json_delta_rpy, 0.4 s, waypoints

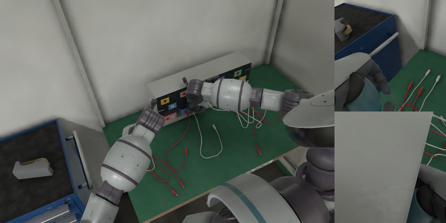R 808 -98 40, 25 40 -88, -2 -91 -41, 0, tips 24 46 133, 27 69 135, 9 56 78. L 635 250 215, 17 -29 -94, -49 -85 18, 7, tips 24 -39 133, 26 -78 136, 9 -54 93. Base. Camera -124 405 1190, 64 -25 -73, -43 -90 -8

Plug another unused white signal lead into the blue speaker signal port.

{"right": {"position": {"x": 11.6, "y": 0.5, "z": 1.1}, "thumb": {"thumb_x": 4.8, "thumb_y": 15.3, "thumb_z": -7.7}, "index": {"index_x": 3.1, "index_y": -15.1, "index_z": -9.9}, "middle": {"middle_x": 0.0, "middle_y": 0.0, "middle_z": -0.4}}, "left": {"position": {"x": 1.2, "y": -0.1, "z": -1.0}, "rotation": {"roll": 0.0, "pitch": 0.1, "yaw": 0.0}, "thumb": {"thumb_x": -0.3, "thumb_y": 0.5, "thumb_z": 0.0}, "index": {"index_x": -0.3, "index_y": 0.5, "index_z": -0.1}, "middle": {"middle_x": 0.0, "middle_y": -0.2, "middle_z": -0.4}}, "base": {"forward": 0.2, "left": 0.0, "turn_left": 0.0}}
